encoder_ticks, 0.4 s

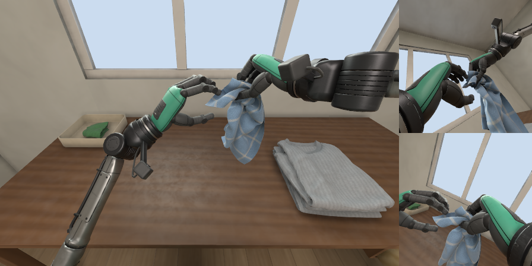R joints -32 116 47 131 36 -28 98, 501 -90 1216, 46 48 -75, 79 16 59, 0, tips 16 35 124, 21 51 126, 4 50 126, -13 47 122, -27 49 109. L joints 21 14 -17 116 106 -34 -63, 471 -29 1197, 41 -89 -18, -8 16 -98, 46, tips 15 -16 124, 21 -77 125, 4 -78 125, -12 -78 122, -28 -80 109. Torso joints 297. Base. Head 0 32. Camera 122 -1 1368, 81 0 -59, 0 -100 0
1689,3372,2585,3538,2463,1732,3166,0,16,35,124,21,51,126,4,50,126,-13,47,122,-27,49,109,2289,2203,1857,3369,3252,1660,1336,46,15,-16,124,21,-77,125,4,-78,125,-12,-78,122,-28,-80,109,297,0,0,2048,2047,2412

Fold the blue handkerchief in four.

1689,3372,2585,3538,2463,1733,3166,0,17,53,118,20,39,121,4,44,123,-13,48,122,-27,50,109,2293,2199,1850,3364,3246,1665,1335,42,15,-20,124,21,-74,125,4,-75,125,-12,-75,122,-28,-76,109,297,0,0,2048,2047,2413
